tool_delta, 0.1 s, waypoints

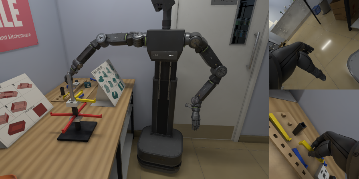R -585 508 1338, -1 100 8, -99 1 -16, 8, tips 13 25 106, 18 46 105, 2 45 104, -8 34 56, -18 33 50. L 464 798 1099, 0 100 0, 26 0 96, 81, tips 13 10 103, 18 -89 104, 3 -90 105, -11 -90 102, -24 -88 86. Base. Camera 1386, -1 39 92, 100 2 0

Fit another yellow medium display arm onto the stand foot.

R524483405500492462492t501507499i500495498m501496498r500500500l500500501 L500500500500500500500t500500500 B500500500
